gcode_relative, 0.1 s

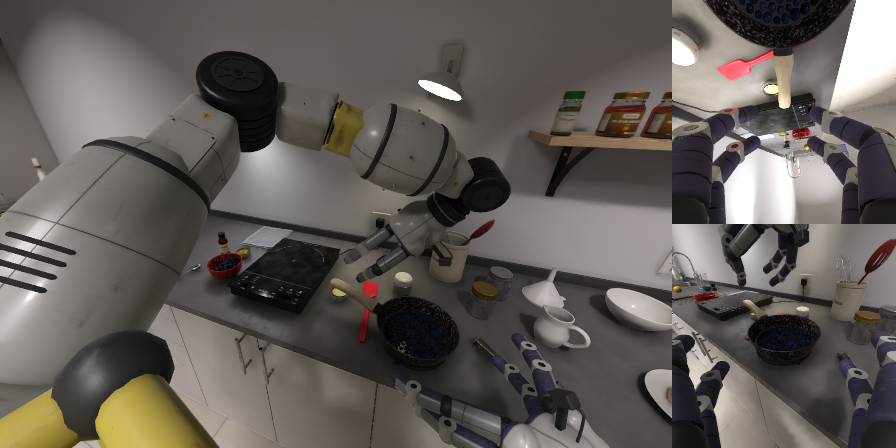R 574 37 107, 60 76 -24, 79 -62 0, 202, tips 29 -150 216, 29 148 218, -29 114 235, -29 -114 235. L 680 319 209, -8 67 -74, -99 1 12, 85, tips 29 55 235, 29 -56 234, -29 -55 235, -29 56 235. Camera 145 53 601, 74 52 -43, 57 -82 0

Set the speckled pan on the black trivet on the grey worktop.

M2
